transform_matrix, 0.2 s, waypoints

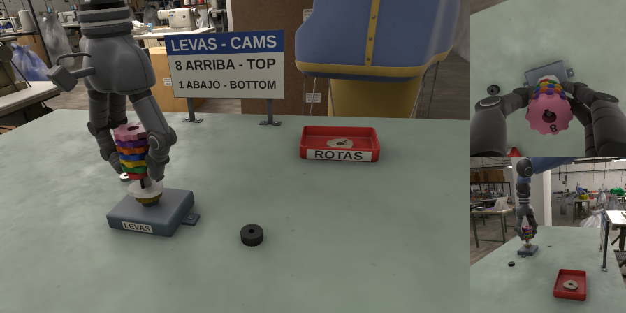R 889 -77 103, 0 0 -100, -5 -100 0, 44, tips 0 -33 176, 15 33 178, -15 32 178. Camera 1140 293 315, -70 -54 -46, -58 81 -8
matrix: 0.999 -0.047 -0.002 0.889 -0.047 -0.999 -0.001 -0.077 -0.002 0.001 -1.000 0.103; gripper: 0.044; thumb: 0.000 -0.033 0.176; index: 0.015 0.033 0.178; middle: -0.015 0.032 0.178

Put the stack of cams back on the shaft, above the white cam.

matrix: 0.999 -0.047 -0.002 0.888 -0.047 -0.999 0.000 -0.077 -0.002 0.001 -1.000 0.094; gripper: 0.029; thumb: 0.000 -0.024 0.173; index: 0.015 0.026 0.176; middle: -0.015 0.024 0.176
